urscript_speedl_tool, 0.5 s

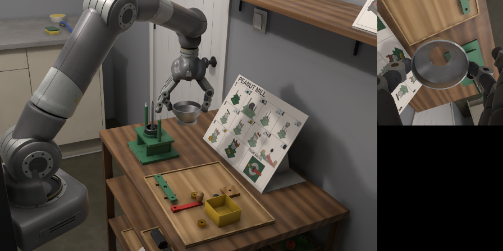R 17 603 1355, 0 100 0, -100 0 4, 94, tips 0 -60 176, 30 95 176, 0 57 178, -30 95 176. Camera 855, 2 45 89, 100 -4 0

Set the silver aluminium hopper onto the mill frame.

speedl(in_tool([-0.159, 0.184, -0.095, 0.00, 0.00, -0.35]), a=5)
rq_move(122)
set_thumb([0.000, 0.000, 0.000])
set_index([0.000, 0.000, 0.000])
set_middle([0.000, 0.000, 0.000])
set_ring([0.000, 0.000, 0.000])
